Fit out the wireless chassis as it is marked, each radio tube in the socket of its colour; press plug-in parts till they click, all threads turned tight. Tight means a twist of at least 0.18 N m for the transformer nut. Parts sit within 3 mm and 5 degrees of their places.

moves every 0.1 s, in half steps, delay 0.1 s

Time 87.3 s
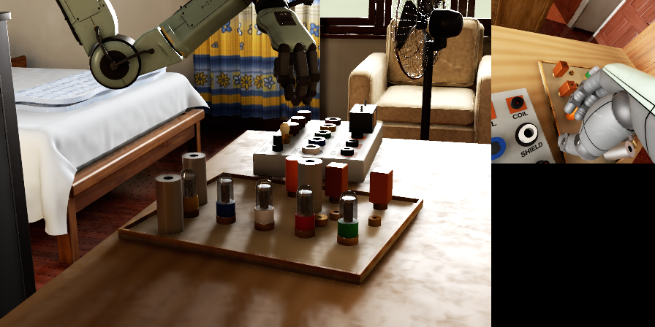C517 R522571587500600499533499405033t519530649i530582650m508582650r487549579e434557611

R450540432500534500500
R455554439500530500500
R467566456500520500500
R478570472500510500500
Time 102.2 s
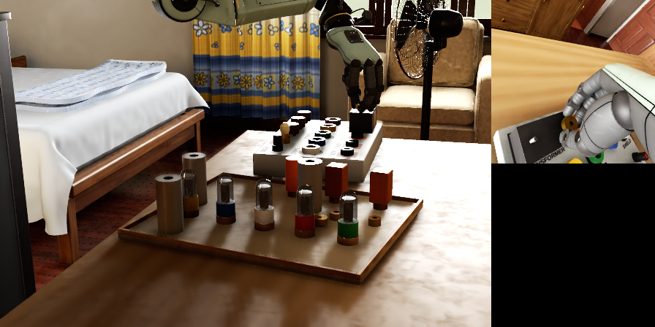C517 R561585636499600500546500411020t519535649i531575650m508574650r487552567e465526633

R500500498500432498500t500496500i500505500m500507500r500499503
R500500498500432498500t500495499m500505500r500497507
R500500498502432500500t501497500r500497508
R500500500502432500500t501500500r500499507
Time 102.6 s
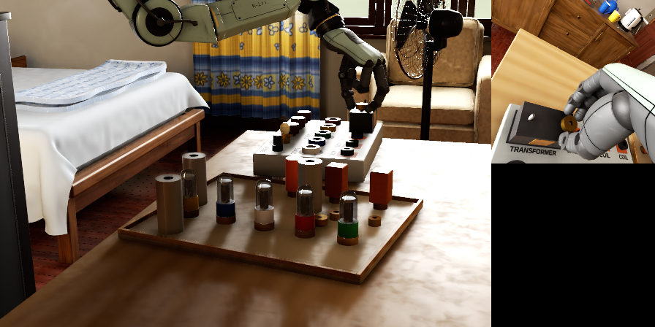C517 R561585635499600499584500446030t519531648i531579650m508580650r487549572e453538626

R500500500502434498500r500500505
R500500500502436500500
R500500498502438500500r500500502
R500500498502438500500
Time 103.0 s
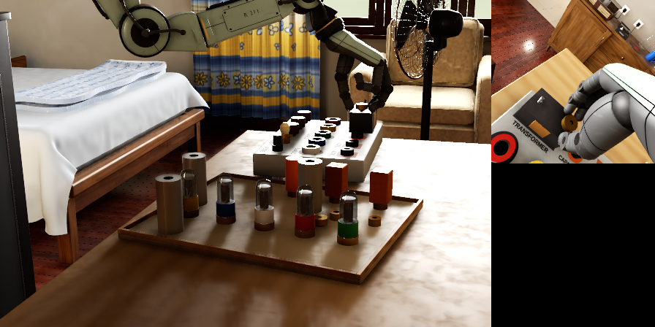C517 R561585635500600499600500494029t519532648i531580650m508580650r487549579e448542619

R500500498502438500500
R502500500502438500500
R502500500500436502500
R500500500500436502500
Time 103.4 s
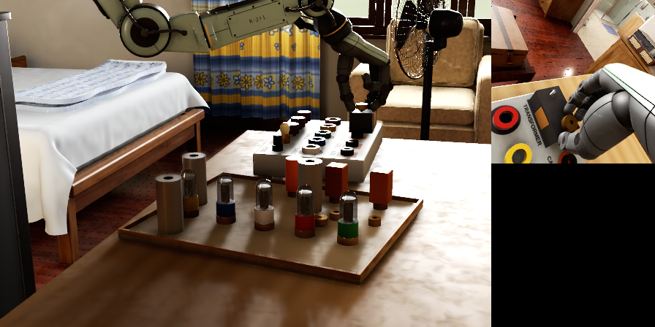C517 R561585635501600499591500541029t519532648i531580650m508580650r487549579e450541613

R500500500502434502500
R500500498502432502500
R502500498502432502500
R502500500502434502500
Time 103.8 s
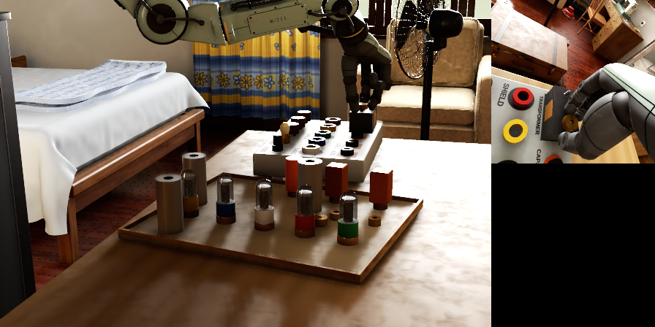C517 R561585635501600499560500580029t519532648i531580650m508580650r487549579e460535609

R500498500500440500500t500503500i500498500m500497500
R500498500500448500500t500504500i500497500m500495500
R500498500500456502500t500504500i500496500m500495500
R500498498500462502500t500504500i500496500m500496500
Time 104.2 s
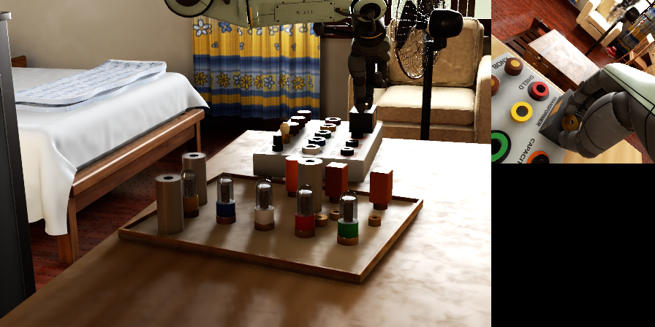C517 R562585635501600500520500598023t520535648i531577650m508576650r487549579e473522606

R500500498500478500500t500503500
R500500500500498500500t500505498m500497498r500500499
R498500500500520500500t501512496i499495498m500494497r500500496
R498500498500536500500t502518494i498492497m500492496
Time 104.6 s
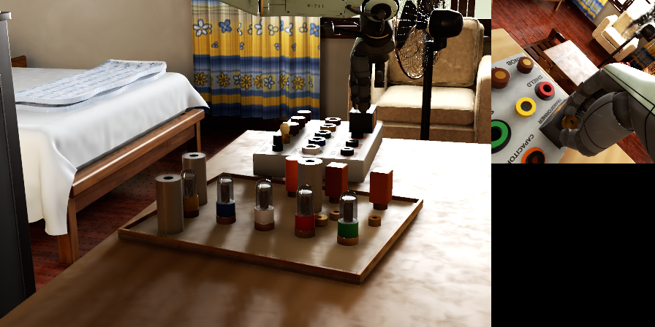C517 R562585635501600500509500600019t519537648i531576650m508574649r487549579e480514606

R498500498500542500500t502511497i499495498m500495498r500500496
R498498500500550500500t502512497i499494499m500494498r500500497
R498498500500560500500t502514496i499493498m499493497r500500497
R498500500500566500500t502516495i499492497m499492497r500501497
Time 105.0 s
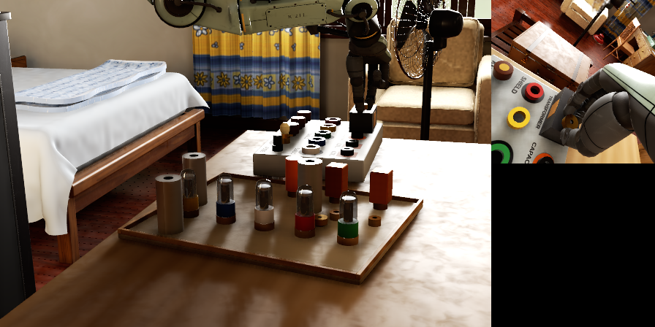C517 R562585635500600500543500590017t519539648i531575650m508574649r487549574e469527607

R498500500500568500500t502517495i499490497m499490497r500501497
R500498500500568498500m500491497r500501497
R500498502498566498500r500501497
R498500502498564500500
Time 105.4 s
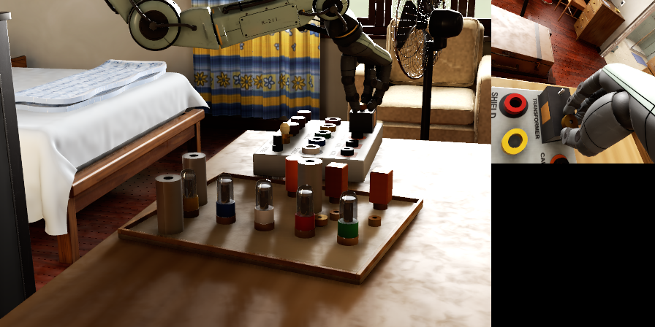C517 R561585635500600500582500557016t519539648i531575649m508573649r487550570e455538610

R500500502500562500500r500501498
R500498500500562498500
R500498500498562498500
R500500502498562500500
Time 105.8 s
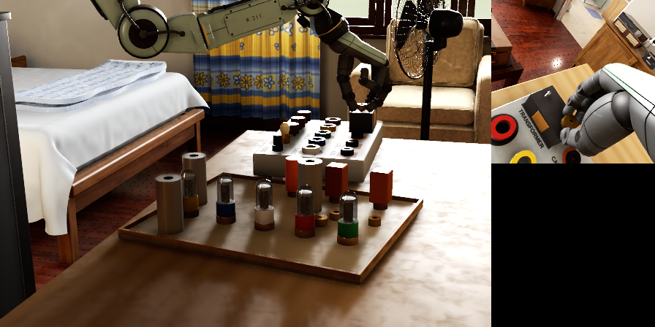C517 R561585635500600500599500512016t519539648i531575649m508573649r487551567e448542615

R500500502500562500500
R500498502500564500500
R502498502498564500500
R502500502498566500500
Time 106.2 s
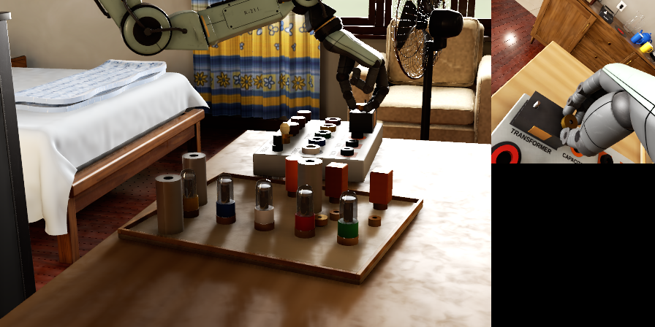C517 R561585635500600500593500464016t519538648i531574649m508572649r487551567e448542620

R502500502498568500500
R502500500498570500500
R502500500498568500500t503518494
R504500499500566500500
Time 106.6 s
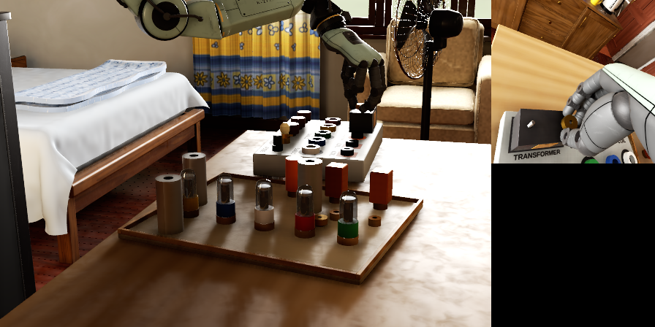C517 R561585636500600500563500422016t519538648i531574649m508572649r487551567e456535628

R504500499500560502500
R504500499500550502500
R504500499498544502500
R502500500498540502500
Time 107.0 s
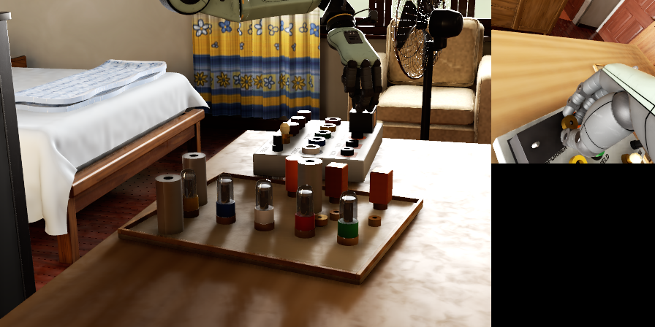C517 R561585636500600500525500403016t518538648i531573649m508572649r487551567e467523634

R502498498500530500500t505519494m500493497
R502498498500514500500
hold
hold
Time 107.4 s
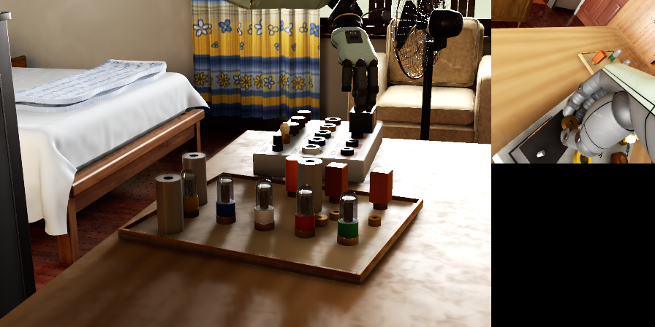C517 R561585636500600499508499400016t519538648i531574649m508572649r487551567e475513637

Rt504514496i499494498m499495498
R504498497500498502500t501505499i499498499m500498499
R504498497502484502500t499500500i500501500m500501500
R502498498502466500500t500499500
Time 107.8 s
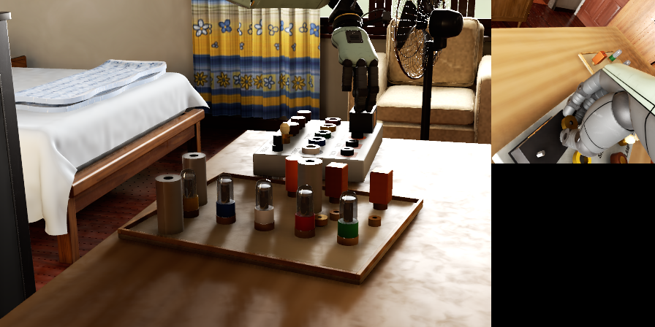C517 R562585636499600500510500400018t519537648i531574649m508573649r487551567e475512637

R500500498500460500500i500501500m500501500
R498502498500454500500t500500499i500501500m500501500
R498502498500444500500t500498499i500503500m500503500
R498502498500436500500t500497500m500503500
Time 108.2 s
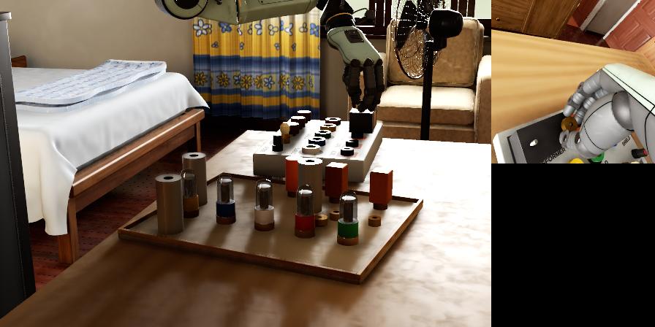C517 R562585635499600500542500409021t519535648i531575649m508575649r487551567e466525633

R500500498500434500500
R500502498500432500500t500499500i500501500m500502500r500500501
R498502500502430500500i500502500m500503500r500498506
R500502500502430500500t501500500
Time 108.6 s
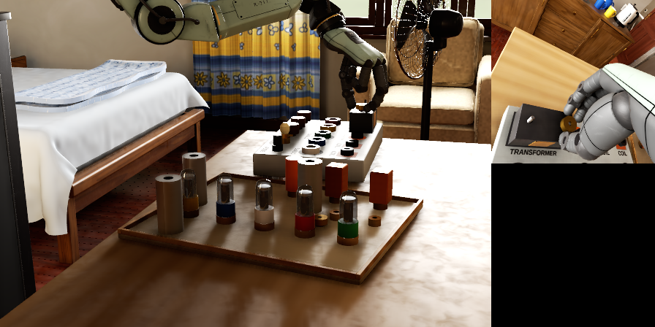C517 R561585635499600499582500442027t519532648i531578649m508578649r487551568e454537626

R500500498502432500500t501500501r500499507
R500500500502436500500i500501501r500499507
R500502500502438500500
R500502500502438500500
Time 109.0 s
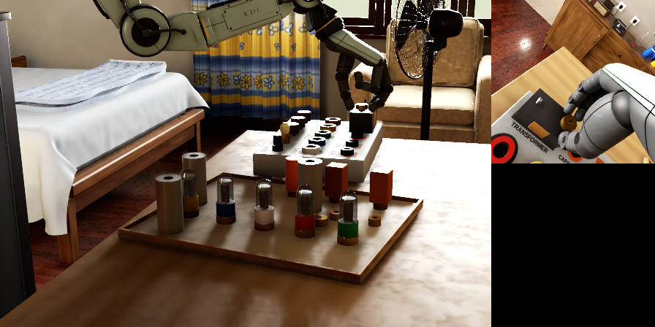C517 R561585635500600499600500490029t519532649i531580650m508580649r487549578e448542619

R500500498502440500500r500500501
R500500498502440500500
R500502500502438502500
R500502500502436502500
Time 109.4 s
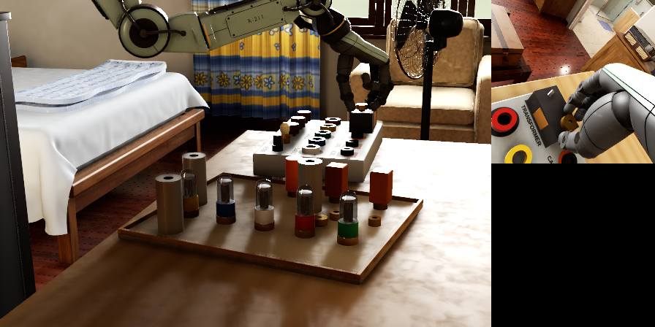C517 R561585635501600499593500536029t520532649i531580650m508580649r487548579e449542613

R502500500502436502500
R500500500500434502500
R500500500500434502500
R500500500500434502500
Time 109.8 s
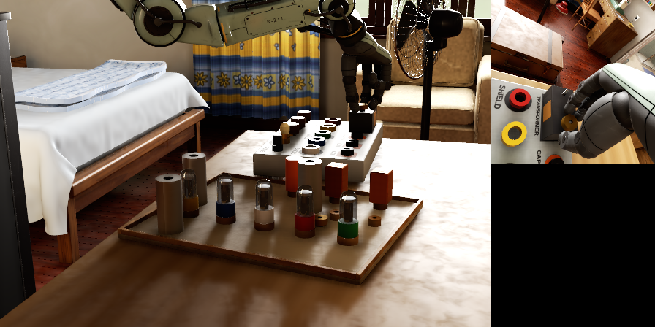C517 R561585635501600499564500577029t520532649i531580650m508580649r487548579e458536609

R500500500500436502500t500503500i500497500m500499501
R500500500500444502500t500506500i500494500m500496501
R500500500500452502500i500494500m500495500
R500500498500458502500t500502499i500498499m500498499
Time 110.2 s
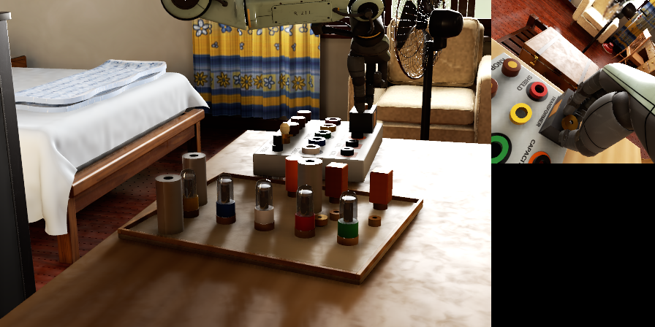C517 R562585635501600500523500597022t520536649i531576650m508577650r487548579e472523606

R500500498500474500500t500507498i499496498m500497498r500500499
Rt501514496i499493498m500494498r500500496
R500500500500512500500t501519494i498490497m500491496
R500500500500532500500t501513496i499492498m500493498r500500496
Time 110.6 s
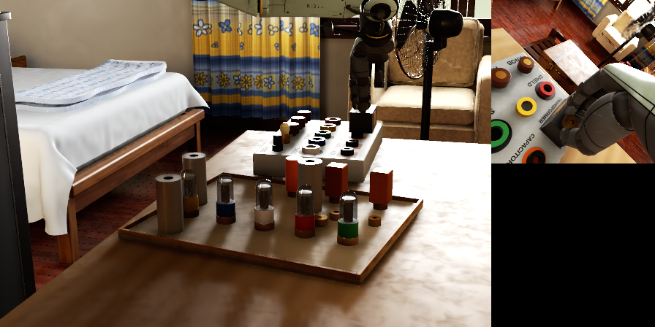C517 R562585635501600500509500600017t520539648i531575650m508576650r487548577e479514606

R500500500500540500500i499493498r500500497
R500500500500546500500t501511497i499494498m499494498r500500497
R500500500500556500500t502512496m499493497r500501497
R500500500500564498500t502513496i498493498r500501497
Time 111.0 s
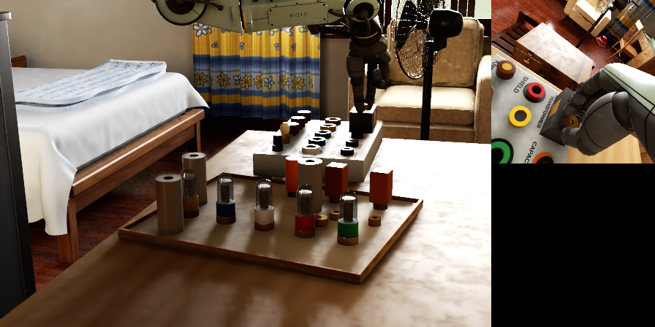C517 R561585635500600500541500591016t519539648i531574650m508575649r487549573e470526607

R500500500500568498500t503515495i498492497m500493497r500501497
R500500500500568500500t503517495i498490497m500493497r500501497
R502498500500566500500
R502498500500564498500r500502498
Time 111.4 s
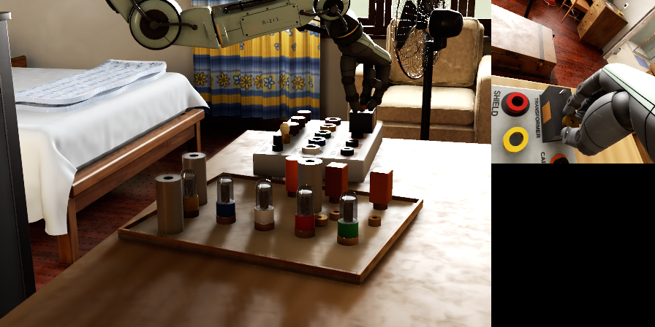C517 R561585635500600500580500559015t519540648i531574649m508574649r487550569e456537610

R502500500500562498500
R502500500498560500500
R502500500498560500500
R502500500500562500500
